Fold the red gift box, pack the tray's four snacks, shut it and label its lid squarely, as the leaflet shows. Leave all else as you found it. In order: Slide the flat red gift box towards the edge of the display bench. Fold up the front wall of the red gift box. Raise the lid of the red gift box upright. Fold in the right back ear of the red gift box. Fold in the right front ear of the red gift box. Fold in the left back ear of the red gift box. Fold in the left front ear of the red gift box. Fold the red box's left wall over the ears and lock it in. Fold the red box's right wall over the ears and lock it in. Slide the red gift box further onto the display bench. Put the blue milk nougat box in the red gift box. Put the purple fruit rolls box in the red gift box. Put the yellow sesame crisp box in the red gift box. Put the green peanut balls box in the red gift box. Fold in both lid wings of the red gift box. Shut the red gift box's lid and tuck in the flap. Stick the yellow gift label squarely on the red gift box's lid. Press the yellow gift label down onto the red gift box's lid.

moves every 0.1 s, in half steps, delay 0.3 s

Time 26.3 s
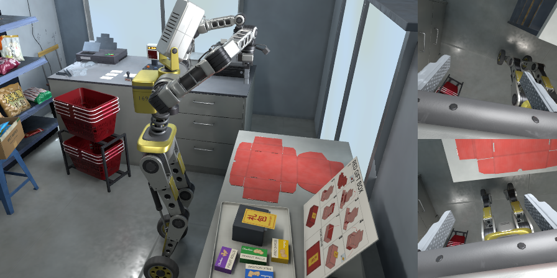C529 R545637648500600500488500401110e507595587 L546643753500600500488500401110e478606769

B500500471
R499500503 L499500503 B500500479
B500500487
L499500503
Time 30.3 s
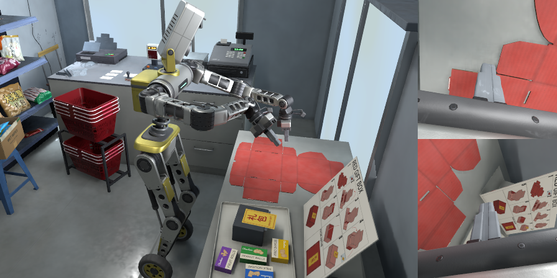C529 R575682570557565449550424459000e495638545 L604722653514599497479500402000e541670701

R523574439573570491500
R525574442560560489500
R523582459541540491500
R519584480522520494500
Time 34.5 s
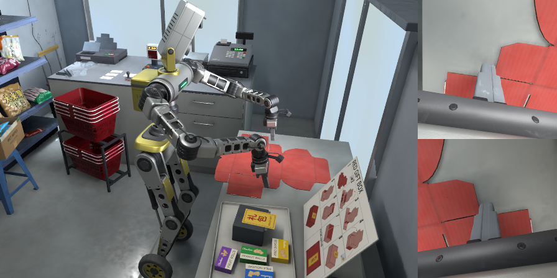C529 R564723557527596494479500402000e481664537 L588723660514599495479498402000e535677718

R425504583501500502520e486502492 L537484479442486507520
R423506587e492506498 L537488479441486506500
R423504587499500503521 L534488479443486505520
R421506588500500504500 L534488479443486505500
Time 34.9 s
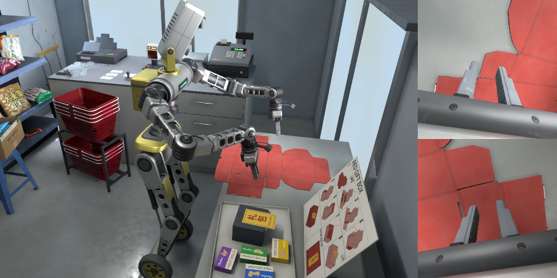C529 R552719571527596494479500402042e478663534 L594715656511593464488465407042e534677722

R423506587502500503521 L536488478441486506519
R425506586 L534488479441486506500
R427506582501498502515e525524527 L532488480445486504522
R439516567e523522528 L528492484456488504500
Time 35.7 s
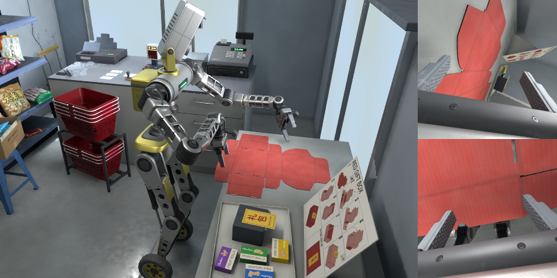C529 R520723606524597495480500402110e481671540 L608710648519539410507408462110e528688717

R498524501
R500520500
R500516500
R500510500
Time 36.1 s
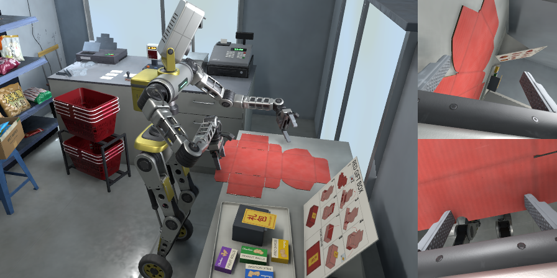C529 R517729609524597495479500402110e481676543 L609710647520534408507406467110e527689715

hold
hold
L504500482
L507500459
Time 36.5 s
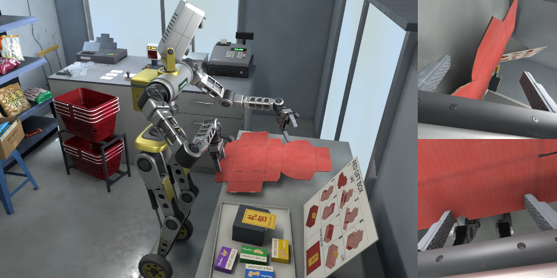C529 R517731609524597495479500402110e481677543 L609710648520534408507406467110e527689715

L510500437
L513500426
R500494500 L513500433
R502482499 L508500449
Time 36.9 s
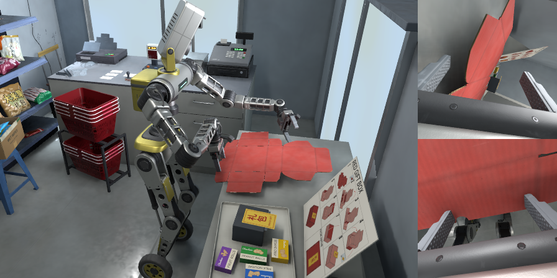C529 R517731609524597495479500402110e481677543 L610710642520534408507406467110e529689712

R513466495 L504500475
R528454489 L501500493
R561458482499500503500
R592468476500500504500
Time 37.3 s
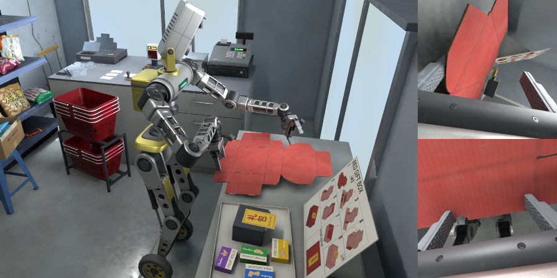C529 R517729609524597495479500402110e481676543 L612710629520534408507406467110e532686702

R608482476501500506500e536468514
R609496478501500506500
R595506481501500506500
R576514485502500503500
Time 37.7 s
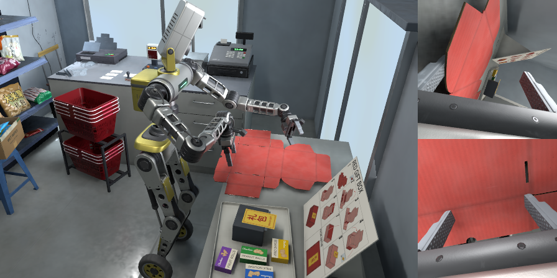C529 R533720604521598495479500402110e485671543 L612710628520534408507406466110e532686701

R545528491501500502500
R517540497
R502540499
R500532500
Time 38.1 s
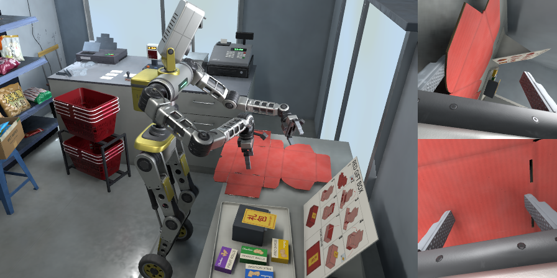C529 R552722601517599497479500402110e493667549 L612710628520534408507406466110e532686701

R497528499
R497528499 L500496500499502498500
R497530499 L494488501497504490500
L484478504493508479500e485520527
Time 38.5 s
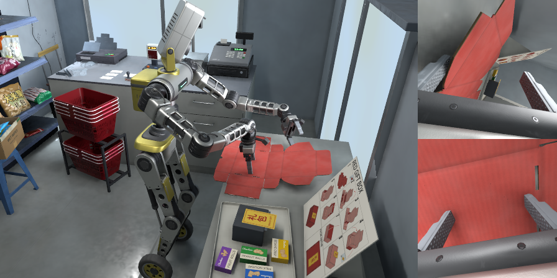C529 R553728600517598496479500402110e493670551 L612710629520534408507406466110e532686701

L471466509486514462500
L458454515482520448500
L450450517481522442500
L447454516483524441500
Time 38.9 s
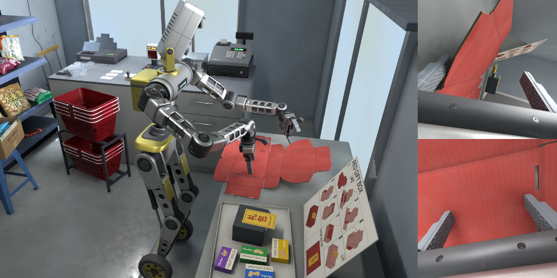C529 R553728600518598496479500402110e493670551 L609706629520528406494405470110e531688704

L447458516485524440500
L445460517486526439500
L441468517489526440500
L437478519492526440500
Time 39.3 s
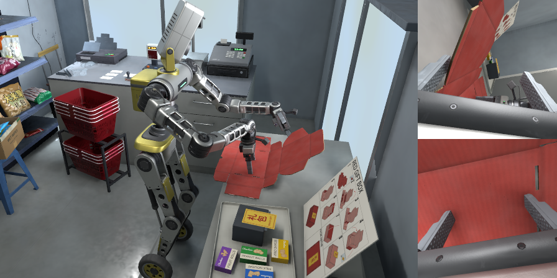C529 R553728600517598496479500402110e493670551 L597696633511508401449415487110e523695709

L434484521493526439500
L433488519492524438500
L433494519491520439500
L434502517490514441500
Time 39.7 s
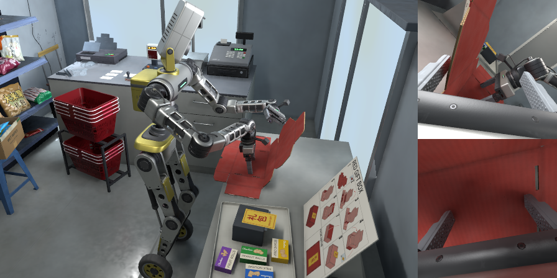C529 R553728600517598496479500402110e493670551 L583689638494500400415447505110e519698712

L448504513491508455500e466516521
L464504509495506471500
L483504503497504486500
hold
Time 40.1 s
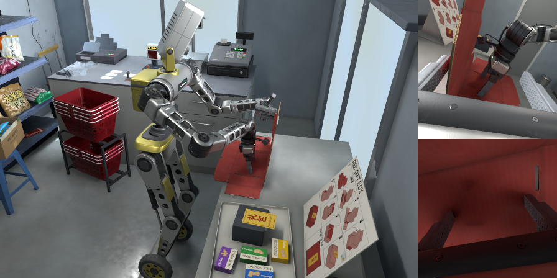C529 R553728600517598496479500402110e493670551 L568688642482500402402490518110e512702716

L503502498500502500500
hold
L504502500
L512502514500502504500
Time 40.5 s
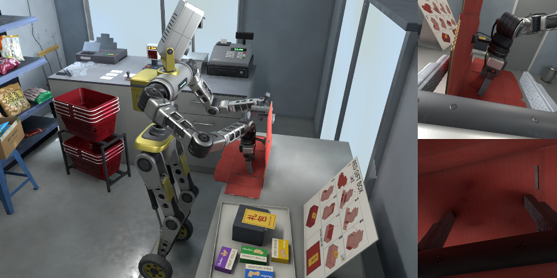C529 R553728600518598496479500402110e493670551 L565688643480500402402500520110e509704718

L526502534502502508500
L542500554503504514500
L548500565508504518496
L528504553522498519500
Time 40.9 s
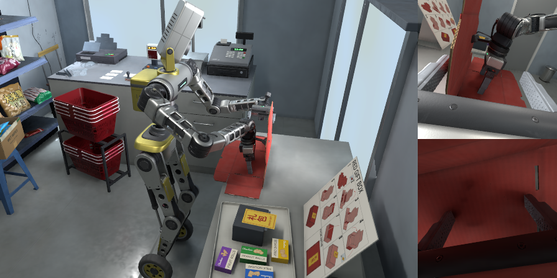C529 R553728600518598496479500402110e493670551 L566688645479500402402499521110e510703719

L498510533540488521489
L474516519557482523500
L464518513567478524485
L461520513572476526500
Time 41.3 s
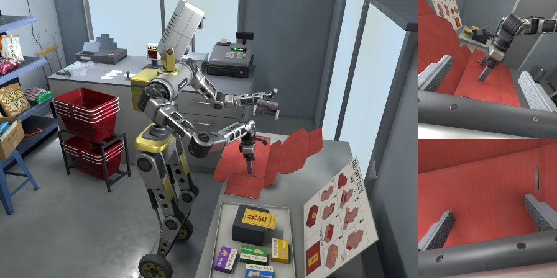C529 R553728600517598496479500402110e493670551 L572688657479509403403483520095e516697724

L457522513572476526484
L456524511569474525500
L450528505568470526485
L436538488560464521500
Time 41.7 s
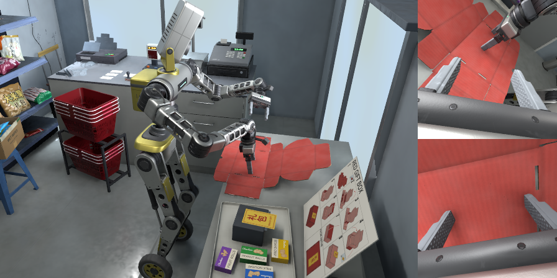C529 R553728600518598496479500402110e493670551 L564692660489553416408463489066e512691739

L423550472551458513486
L417558462539454503500
L417560455529454498489
L418560452523454496500
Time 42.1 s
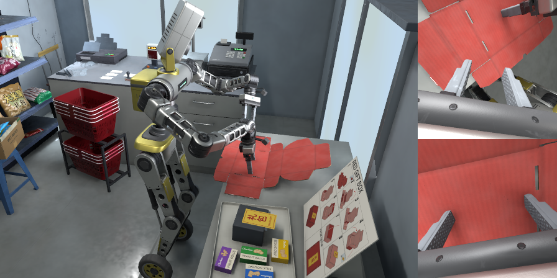C529 R553728600518598496479500402110e493670551 L550699660494585448422464449036e517683743

L420558451522454494489
L419558449521456493500e506542409
L421558450521456493494e522520405
L440562454516462488500e524508413
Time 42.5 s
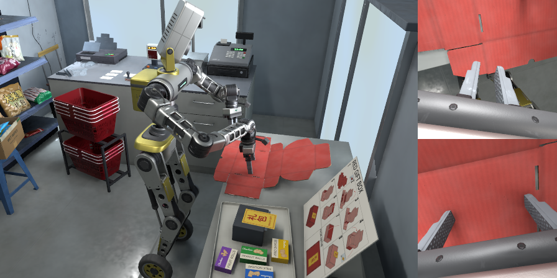C529 R553728600518598496479500402110e493670551 L531712650511594469445480419013e518690734

L461568460512472484495e504516429
L488570466505484481500e487520457
L507566471499494478500e484516479
L520550479497498470500e489510488
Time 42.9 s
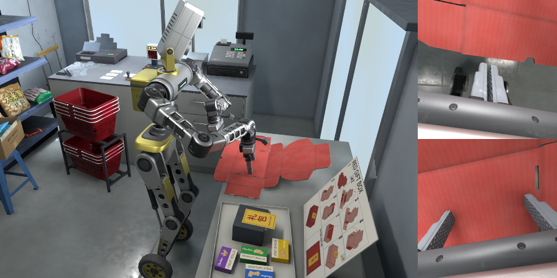C529 R553728600518598496479500402110e493670551 L516725639526596487470495405000e521696713

L523530485495498462500e493506488
L521502488494498464500
L518476495496498472500
L516452496498498485500
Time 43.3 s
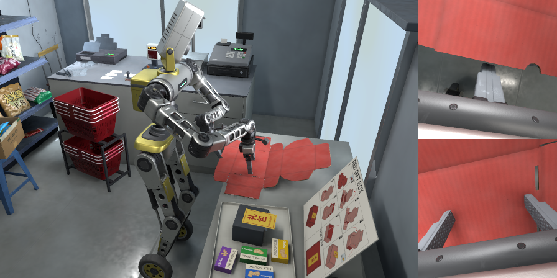C529 R553728600518598496479500402110e493670551 L517737634546588490476501403000e518700706

L518438495501500497500
L532434491498502505500
L545438486493506508500e533470506
L559454483485512511500
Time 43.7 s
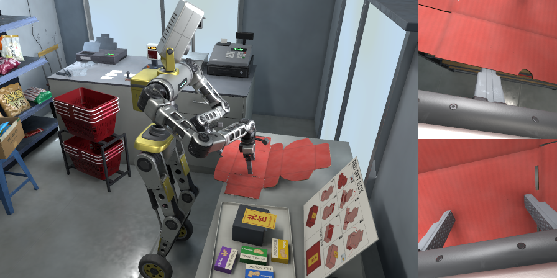C529 R553728600518598496479500402110e493670551 L520730633560579488477503403000e519700703

L570470481480516514500
L575488483481514511500
R496530500 L574502481482512505500
L560514485488508502500
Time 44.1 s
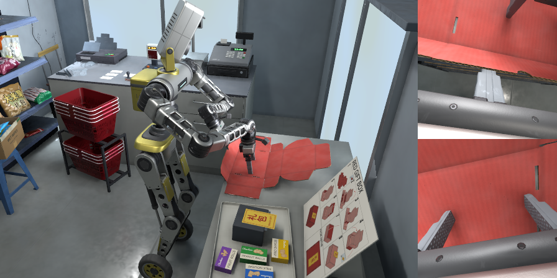C529 R553728600518598496479500402109e493670551 L529719630553582479471494404000e524694705

L543520492
L525516495
hold
hold
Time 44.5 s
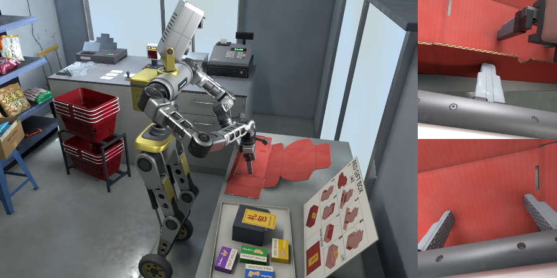C529 R553728600518598496479500402109e493670551 L541720627548581466464483408000e527690715

hold
L491496505503498501500
L473484509505496502500e506500485
L459464514511494512500
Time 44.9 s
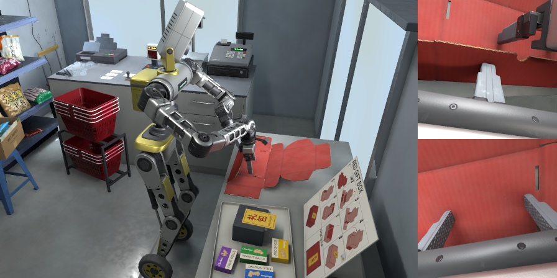C529 R553728600518598496479500402109e493670551 L543721626548581466464483408000e526690715

L457444517516494525500
L470428519519496538500e534466458
L488424523516500544510e550436479
L522442538505506538508e546422541
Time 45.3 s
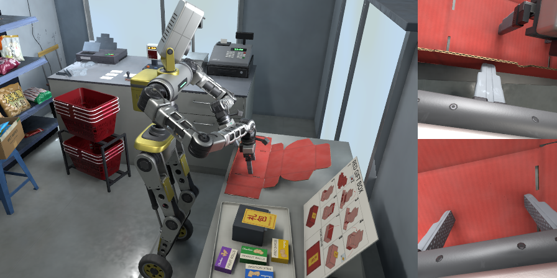C529 R553728600518598496479500402109e493671551 L536715629544585472468486406000e528690712

L555466554492510530509e525424601
L579480563481514524500e493446626
L589486565477514520515
L595492563473512517500
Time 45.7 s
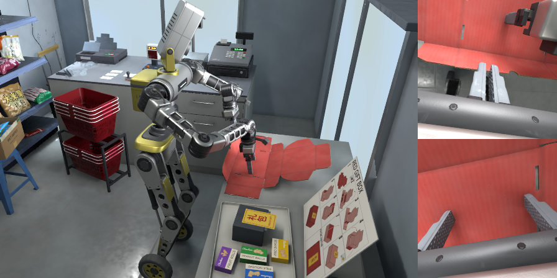C529 R553728600518598496479500402109e493671551 L536701636519596478470485406008e536679710

L600496556470510517516
L607504539465502515500
L612512520460492515516
L611522497455482514500
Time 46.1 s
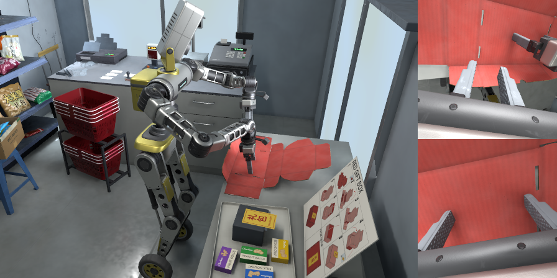C529 R553728600518598496479500402109e493670551 L555698650502591459465463414048e532670735

L609528478452474513515
L609532469454470512500
L609532466454470512515
L607530465454470512500
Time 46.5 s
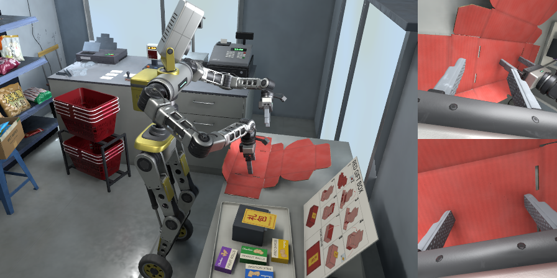C529 R553728600518598496479500402109e493670551 L579701653497574432478434429080e528673738

L599530467457472513514
L572524473468480509500
L546516479481486506500
L523508487490492503500
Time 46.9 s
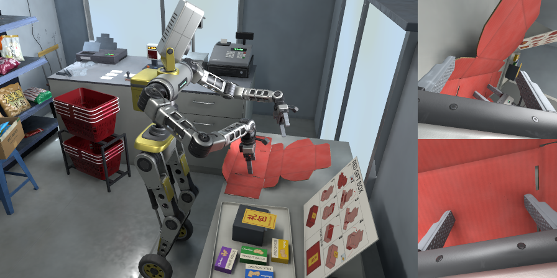C529 R553728600518598496479500402109e493670551 L603707647510546412499411454109e530682725

hold
hold
hold
hold
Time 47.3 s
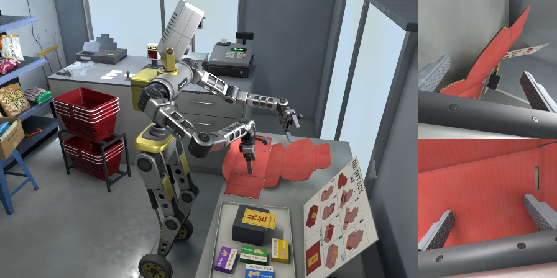C529 R553728600518598496479500402109e493670551 L611709644516534407506406467110e533683713

hold
L503506498
L505506497
hold
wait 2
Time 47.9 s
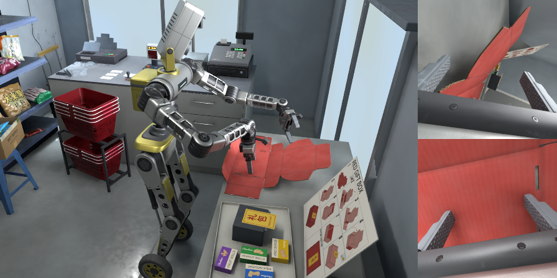C529 R553728600518598496479500402109e493670551 L611709644516534407506406466110e533683713

L504504479
L506506458500502500500
L509508435
L511506422
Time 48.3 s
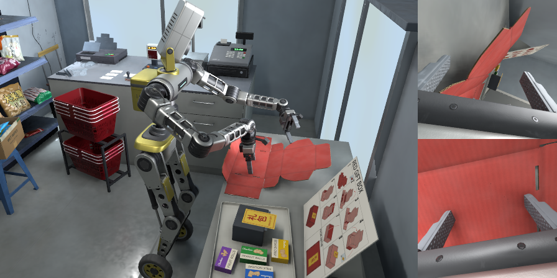C529 R553728600518598496479500402109e493670551 L611709644516534407506406466110e533682712

L505500428498502497500
L498492448495506487500
L484474479488510470500
L466456505483516457500e474542547
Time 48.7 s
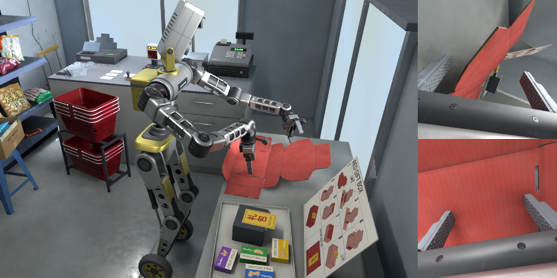C529 R553728600518598496479500402109e493670551 L613710629515534407505406467110e536680702

L455452518480520447500e470542553
L451452519479522443500
L449456520481524442500
L449460520484524443500
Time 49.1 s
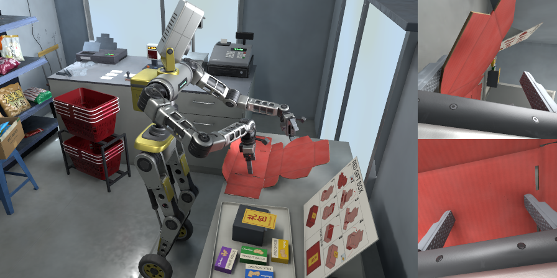C529 R553728600518598496479500402109e493670551 L607703626513521403477405477110e534684702

L446468521484524443500
L441474522485526442500
L441478522489526440500
L443484521490526441494
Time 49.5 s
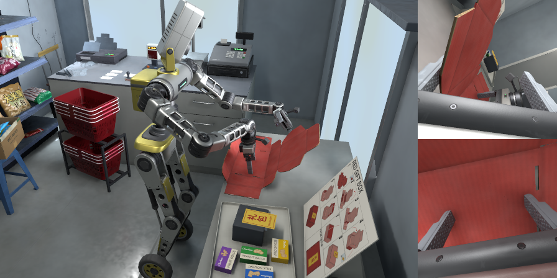C529 R553728600518598496479500402109e493670551 L595693630501504400436423496110e528690709

L451492511490520441500
L463496496487514441483
L474504482487510441500
L480508477486508443460
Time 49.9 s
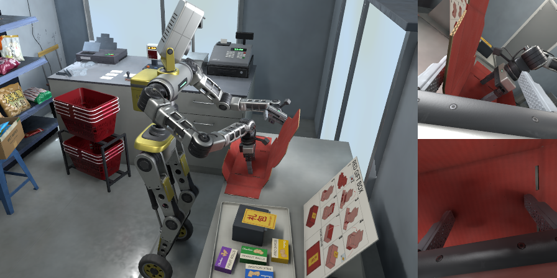C529 R553728600518598496479500402109e493670551 L582689635483499402410460516104e524693713

L486506478490506453460e500502488
L487504477492506465460e502500492
L494504485496504481460
L500504496500502496481
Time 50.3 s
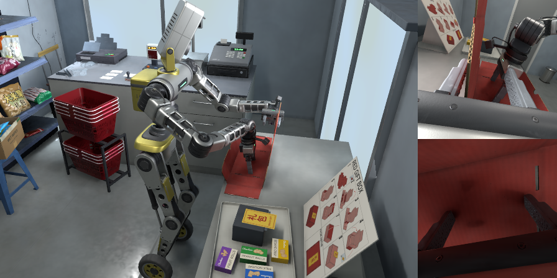C529 R553728600518598496478500402109e493670551 L576689633476499403403503524047e522696711

L503504498500500500500
hold
hold
R487510498499496503494
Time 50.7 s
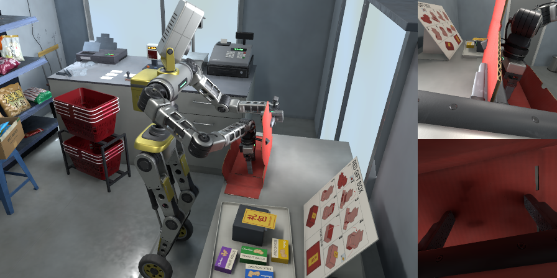C529 R553728600518598496478500402109e493670551 L575689630474500403405516526002e523696710

R483488494501496502470
R478452481503496498500e479476463
R478420464510496490470e462462441
R482428439521492477500
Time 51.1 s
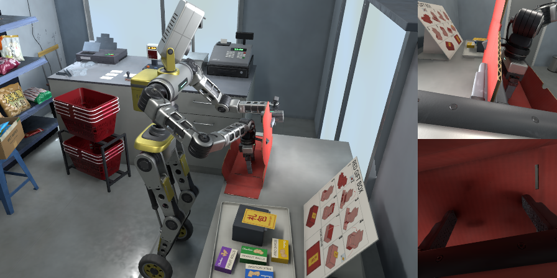C529 R552728600517598496479500402089e493670551 L575689630474500403405516525002e523696710

R489450415532488463477
R494462400539484455500
R499464400540482452483
R510468407537484456500
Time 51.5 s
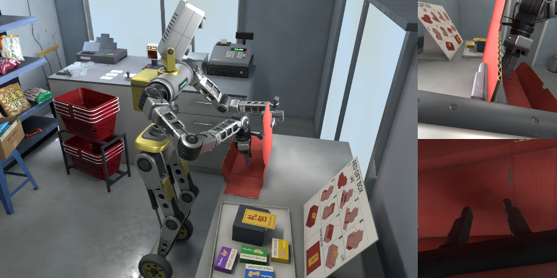C529 R548714590530595509485514402035e483665538 L575689630474500403405516525002e523696710

R527478418532486459490
R560496439525486463500
R586516461516486468500
R583532485514484476500
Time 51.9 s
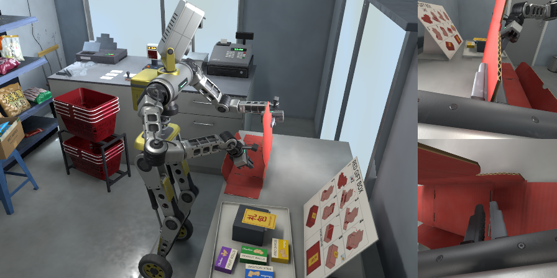C529 R549706569555573539506543410000e452662524 L575689630474500403405516525002e523696710

R566542504513486486500
R548550521511488491500
R534552527510488494500
R505538525504494500500
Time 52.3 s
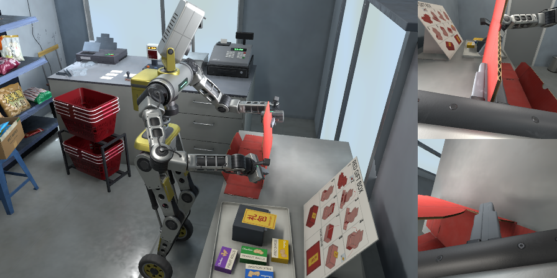C529 R565710561564554554525552418000e457670528 L575689630474500403405515525002e523696710

R477518520497504502500e477496488
R448504518489510509500e452468463
R434498521485514518500
R445494524480518521500
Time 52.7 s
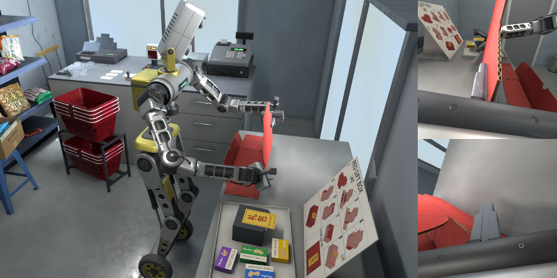C529 R569719566562550561531556423000e465679535 L575689630474500403405515525002e523696710

R460494527477520520500
R470494528473522522500
R479496532470526524500
R488494539465528524500 L503504501
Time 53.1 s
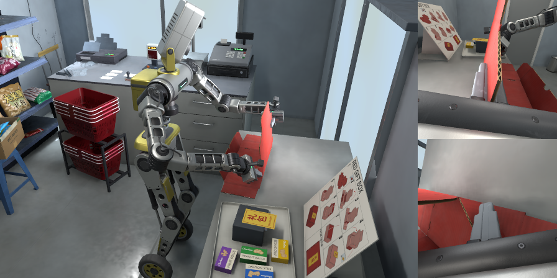C529 R557719571562564546515547413000e456670527 L575689630473500404405516526002e523695710

R496496550463530523500
R507496558461528520500
R530498554466522510500
R549498541472516500500
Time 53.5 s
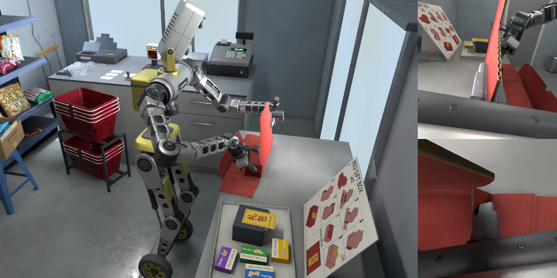C529 R553718578555582516491525404000e462666527 L575689630473499404405515527003e523695710

R548500528484510495500
R538500515493504495500
R521500504
R507500501
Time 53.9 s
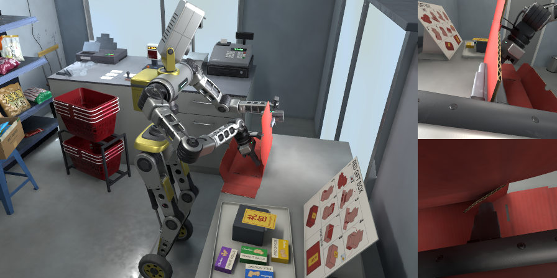C529 R560717589551585488475501403000e482669540 L575689630474500403405515526002e523695710

hold
hold
hold
hold
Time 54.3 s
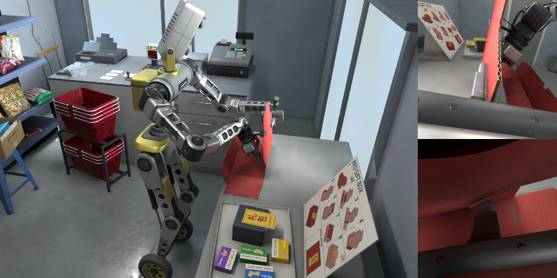C529 R564717590553584486474500403000e487670544 L575689630475500403404516525002e522696710

R502502499
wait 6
R500498500501500502500
R493486499502500508500
R480470497503500514500
R461450497507500524500e503464485
R442440496510500534500
